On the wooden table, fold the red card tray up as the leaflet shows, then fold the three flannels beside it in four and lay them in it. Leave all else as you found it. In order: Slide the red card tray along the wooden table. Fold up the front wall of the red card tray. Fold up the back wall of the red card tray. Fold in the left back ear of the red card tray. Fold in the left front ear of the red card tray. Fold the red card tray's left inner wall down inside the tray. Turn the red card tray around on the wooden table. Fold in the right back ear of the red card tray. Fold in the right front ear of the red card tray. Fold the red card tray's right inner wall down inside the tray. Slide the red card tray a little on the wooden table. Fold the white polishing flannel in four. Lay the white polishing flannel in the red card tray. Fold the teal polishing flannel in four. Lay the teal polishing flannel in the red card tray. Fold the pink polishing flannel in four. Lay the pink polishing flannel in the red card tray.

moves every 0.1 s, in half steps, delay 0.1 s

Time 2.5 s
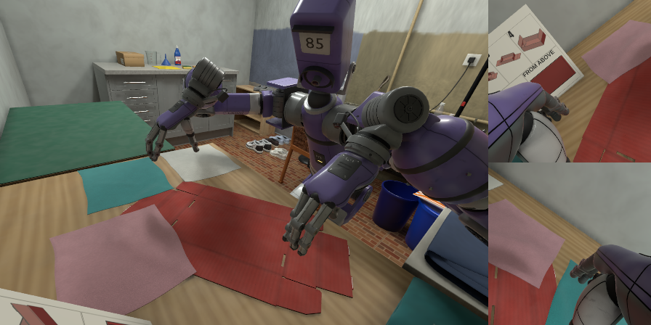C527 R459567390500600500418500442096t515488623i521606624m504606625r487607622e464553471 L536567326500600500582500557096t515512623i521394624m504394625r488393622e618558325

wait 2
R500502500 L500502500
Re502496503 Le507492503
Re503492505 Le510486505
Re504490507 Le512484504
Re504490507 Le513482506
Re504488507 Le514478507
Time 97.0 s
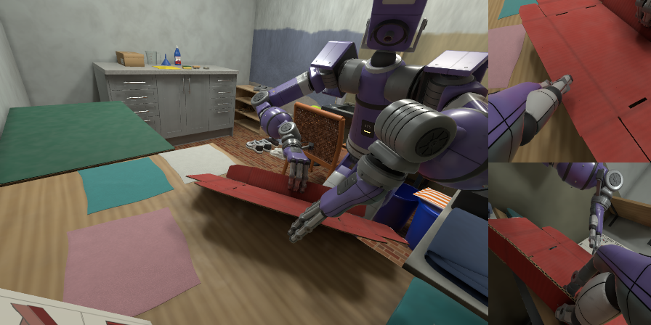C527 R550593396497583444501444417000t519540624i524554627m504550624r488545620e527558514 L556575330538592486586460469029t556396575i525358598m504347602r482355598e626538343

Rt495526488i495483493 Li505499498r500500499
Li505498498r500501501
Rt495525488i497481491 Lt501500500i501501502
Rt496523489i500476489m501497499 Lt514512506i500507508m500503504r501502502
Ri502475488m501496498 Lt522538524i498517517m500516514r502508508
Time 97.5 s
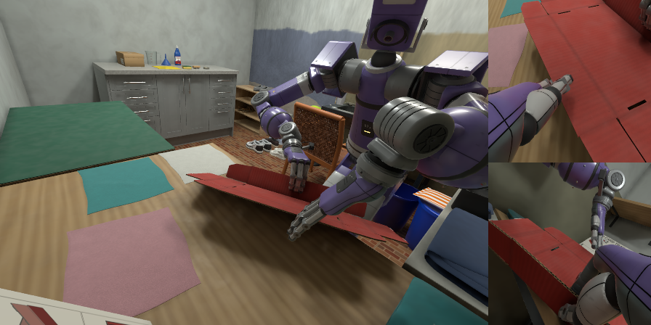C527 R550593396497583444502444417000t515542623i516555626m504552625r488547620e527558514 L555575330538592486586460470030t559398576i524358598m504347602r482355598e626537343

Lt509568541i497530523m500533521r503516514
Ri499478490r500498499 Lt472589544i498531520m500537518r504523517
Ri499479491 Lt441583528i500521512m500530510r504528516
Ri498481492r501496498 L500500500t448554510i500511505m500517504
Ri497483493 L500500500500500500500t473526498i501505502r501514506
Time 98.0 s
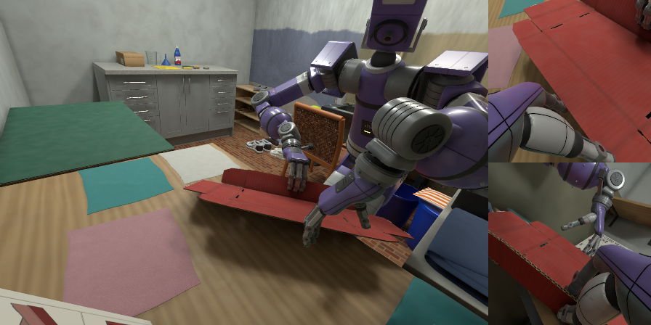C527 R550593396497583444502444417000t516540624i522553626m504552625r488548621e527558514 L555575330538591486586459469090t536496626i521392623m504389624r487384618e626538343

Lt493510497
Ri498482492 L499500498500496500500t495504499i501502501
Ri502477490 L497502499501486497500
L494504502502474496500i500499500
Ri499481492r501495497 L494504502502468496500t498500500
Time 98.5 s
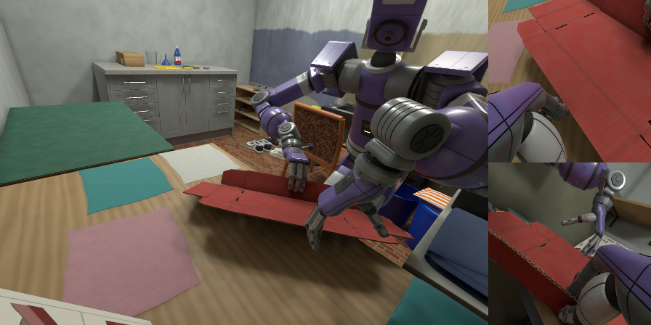C527 R550593396497583444502444417000t515540624i521553626m504552625r488548621e527558514 L555575331540591489588458475096t516513623i522396625m504394626r488393622e626538343

L495504503499466496500
L495504503499468496500
Ri500480491r500495497 L494504502502468496500i500499500
L496504501502468496500e497496499
L497506502499466496500
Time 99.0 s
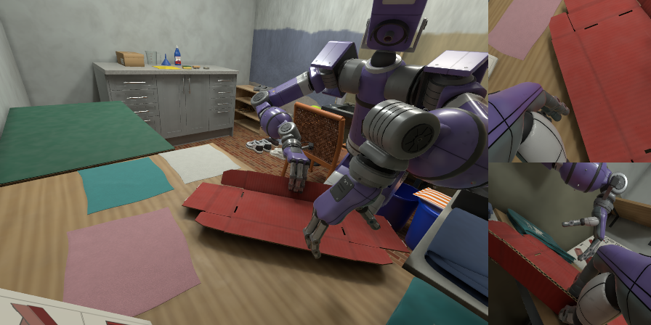C527 R550593396497583444502444417000t514540624i520553626m504552625r488548621e527558513 L554576332545589504589455503096t515513623i521394624m504394626r488393622e624538344

Ri498483492 L497504502499468496500
Ri497484493 L495504503501468497500
L494504502501468497500
L497504502502470496500
Rt500524489i502478490r502494497 L497504502501468494500
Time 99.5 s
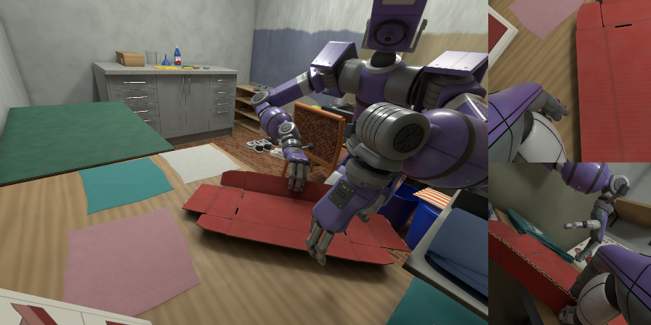C527 R550593396497583444502444417000t513540624i516553626m504552625r487548621e527558513 L553577333545588519582452530096t515513623i521395625m504394626r488393622e623538344

L497506502501466494500
L497506502499468496500
Ri499481492r501495497 L497504502501468497500
Ri499482492 L497504502502468496500
Ri498483493 L497508502501470494500
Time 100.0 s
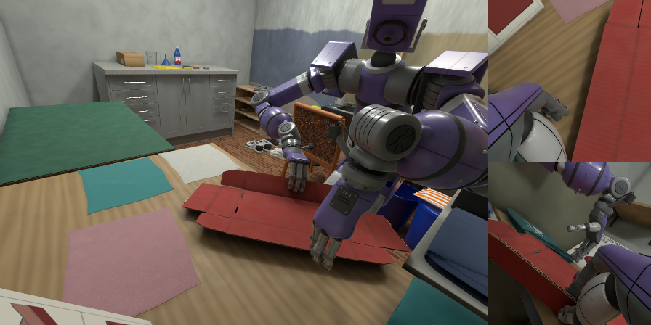C527 R550593396497583444502444417000t515540624i522553626m504552625r489548620e527558513 L552578334540585533567448553096t515513623i521396625m504394626r488393622e621539345

L497516502499484498500
Ri501479490 L499524503
Ri500480491 L501528502500500500500
Ri499481491 L501530502
Ri498483492 L499530503
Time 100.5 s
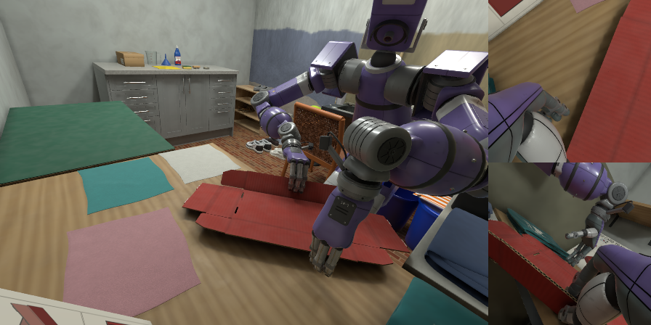C527 R550593396497583444502444417000t515540624i521553626m504552625r489548620e527558513 L551584335537585537560447560096t515513623i521396625m504394626r488393622e620542346

L499526503
Ri498484493 L501514502
Ri494493498m500497499
hold
Ri495491496r501493496 L500502500
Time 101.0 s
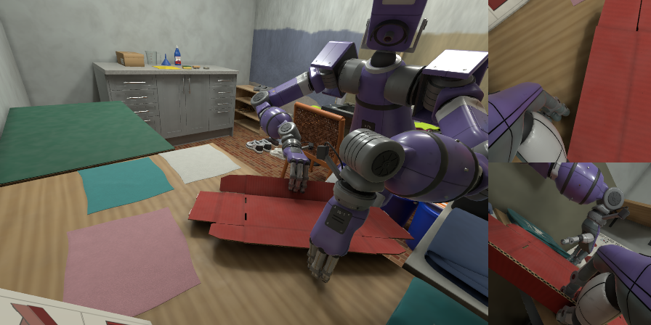C527 R550593396497583444502444417000t516539624i525552626m504552625r488550621e527558513 L551588336538585537560447560096t515513623i521396625m504394626r488393622e621544347

Rt497523490i496484493m500496498
hold
hold
L497500499
hold
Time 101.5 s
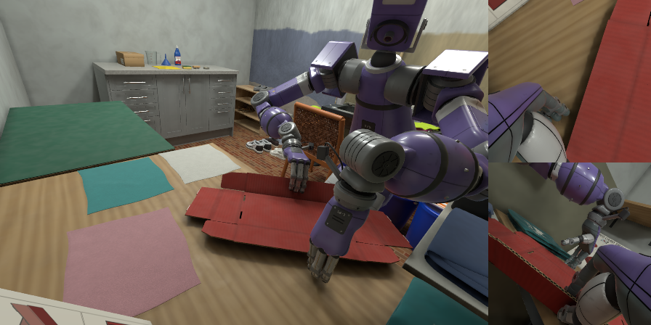C527 R550593396497583444502444417000t516540624i522553626m503552625r489549620e527558513 L551588336538585537560447560096t515513623i521396625m504394626r488393622e621544347

hold
L500502500
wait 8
R497508502 L501502504
R496510505 L502504511
R498510504 L504504514
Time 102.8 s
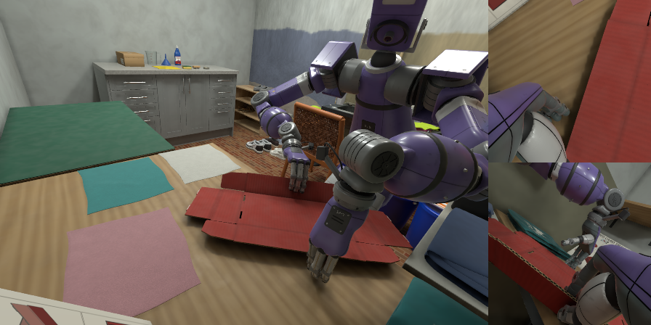C527 R550593396497583444502444417000t516540624i522553626m503552625r489549620e527558514 L551589336538585537560447560096t515513623i521396625m504394626r488393622e621544347

L504502517
L502500518e505498497
L502500518
L501500516
L501500516
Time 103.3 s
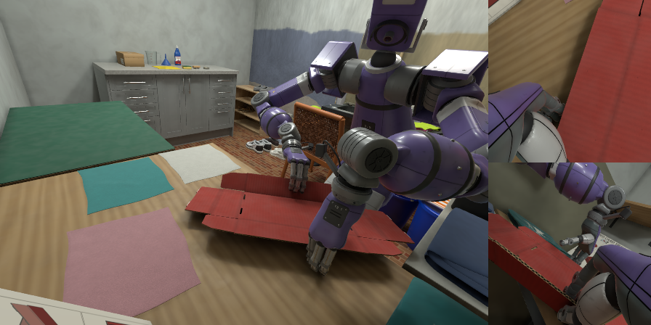C527 R550594396497583444502444417000t516540624i522553626m503552625r489549620e527559514 L552589341538585537560447560096t515513623i521396625m504394626r488393622e623545346

L501500516
L502502518
L501502516
hold
L500504507i502503501
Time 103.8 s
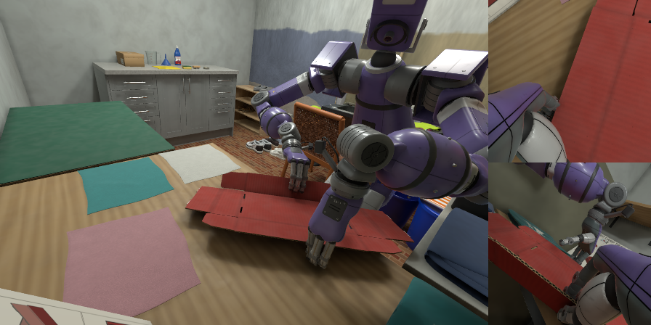C527 R550594396497583444502444417000t516539624i522553626m503552625r489549620e527558514 L553589344537585537560448561096t515513623i519391623m504394626r488393622e624546346

Li503504502
Rt498518493i498488495m501497499r500495497 L500504507i503505502
R498504494504502499500t499506498i499496499m500499500r500498499
R498502489509504499500t500499500i500501500m500501500r500501500 Li503505502
R498500487512504500500t500499500i500502500r500502500 Li503505502
R497500485512502500500t500499500i500503500m500503500r500503500 Li503506502
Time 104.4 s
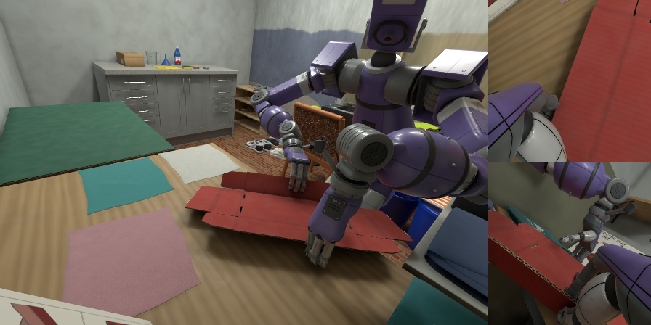C527 R550594396497585447500447415001t516537625i522553626m504552625r489549620e526557513 L553589344537585537559447561096t515513623i521393624m504394626r488393622e624546346

R497496485511502498500t500500499i500504500m500503500r500503500
R498496487511502498500t500497499i500507500m500507500r500507501
R498496487512502500500t499491499i500512500m500512501r500510501 Li500501500
R497496485512502500500t499485498i500515499m500515500r500514501
R497498485510502501500t499480498i499517499m500516500r500517501 Li499500500
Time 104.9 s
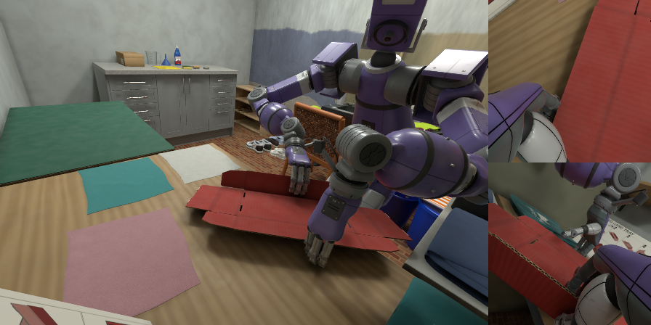C527 R550593393497590457498457410020t515528625i522563626m504562625r488558620e522553505 L553589344537585537560447560096t515512623i523397625m504394626r488393622e624546346

R498500487512502500500t500476497i499517499m500517500r499519501
R498498487511502498500t500481500i499518500m500519500r499521501 Li499498500
R497496488509502499500t500486501i500518500m500519500r500518501e489478472 Li499498499
R497500488511502498500t500491502i500515500m500516500r500519500e489478472
R498500487511500498500t500496501
